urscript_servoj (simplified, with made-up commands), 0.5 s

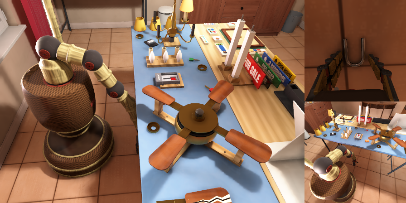R joints -6 106 35 22 -1 16 -98, 511 50 19, 0 0 -100, 97 26 0, 68. Torso joints 15. Base. Camera 709 -885 1530, -10 71 -70, 99 15 2
servoj([-0.1059, 1.8545, 0.6159, 0.3766, -0.0121, 0.2860, -1.7179])
rq_move(124)
set_torso([0.015])
set_base([0.000, 0.000, 0.0000])

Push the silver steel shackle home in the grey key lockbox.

servoj([-0.1089, 1.8602, 0.6171, 0.3730, -0.0264, 0.2748, -1.7011])
rq_move(173)
